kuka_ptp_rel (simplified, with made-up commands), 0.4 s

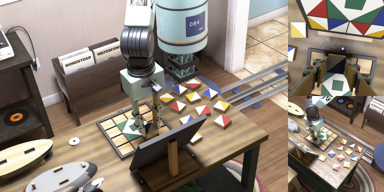R joints 43 57 77 1 47 -43, 717 -628 84, 0 2 -100, -1 -100 -2, 47. Torso joints 146. Camera 1565 -1041 944, -71 34 -61, 49 87 -9

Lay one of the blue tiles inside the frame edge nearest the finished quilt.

PTP_REL {A1 1.95, A2 2.11, A3 -3.38, A4 -0.04, A5 1.29, A6 -1.91}
GRIP(41.1)
